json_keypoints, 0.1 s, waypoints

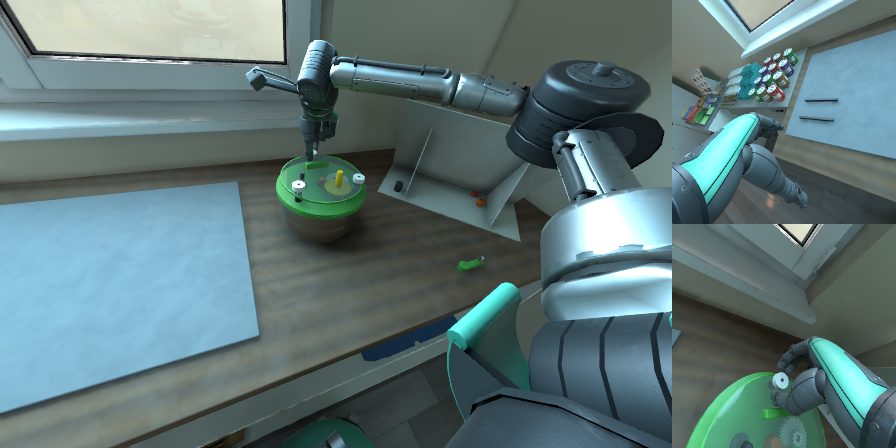R 622 -329 158, 2 -2 -100, 81 -59 3, 31, tips 15 24 124, 23 70 126, 6 70 125, -10 41 65, -22 40 58. L 389 428 212, 0 -1 -100, -86 -50 0, 96, tips 15 12 123, 21 -106 124, 4 -106 125, -13 -107 122, -28 -104 102. Base. Head -35 35. Camera 161 -50 448, 54 -47 -70, -56 -82 12
{"right": {"points": [619.1, -326.6, 277.6, 601.4, -314.4, 156.9, 642.7, -344.5, 158.6], "thumb": [14.9, 23.7, 124.1], "index": [23.5, 69.9, 125.7], "middle": [5.8, 69.9, 125.2], "ring": [-9.9, 40.5, 64.8], "little": [-21.8, 39.7, 58.0]}, "left": {"points": [388.9, 429.0, 331.7, 338.6, 399.1, 211.9, 438.8, 457.6, 211.5], "thumb": [15.1, 12.0, 123.1], "index": [21.1, -105.7, 124.2], "middle": [4.0, -106.2, 125.3], "ring": [-12.5, -106.9, 121.5], "little": [-28.1, -104.4, 102.2]}, "base": [0.0, 0.0, 0.000], "head": [-0.605, 0.610]}

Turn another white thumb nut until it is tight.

{"right": {"points": [617.7, -329.5, 277.3, 596.1, -325.6, 156.6, 645.8, -333.0, 158.0], "thumb": [15.0, 23.8, 124.1], "index": [23.5, 69.8, 125.8], "middle": [5.8, 70.3, 125.1], "ring": [-9.9, 40.6, 65.7], "little": [-21.6, 39.8, 57.9]}, "left": {"points": [389.3, 428.8, 333.1, 338.9, 399.2, 213.3, 439.1, 457.6, 212.9]}, "base": [0.0, -0.3, 0.000], "head": [-0.609, 0.605]}
